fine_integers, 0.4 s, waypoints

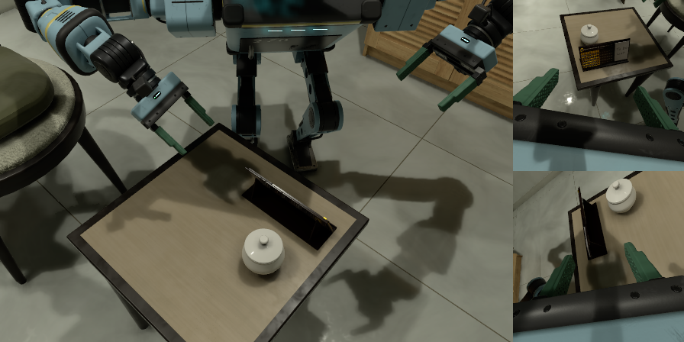R 502 -241 647, 40 66 -63, 66 -69 -30, 73. L 491 213 736, 35 -74 -58, -93 -35 -11, 110. Camera 1092 -157 1241, -63 5 -77, 7 100 1
50216,-24105,64657,-23099,-7420,-8701,7287,49132,21310,73624,19823,-14569,11130,11000

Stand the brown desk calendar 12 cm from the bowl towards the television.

54082,-15633,62499,-22935,-7332,-7358,6092,49133,21321,73617,19811,-14565,11132,11000
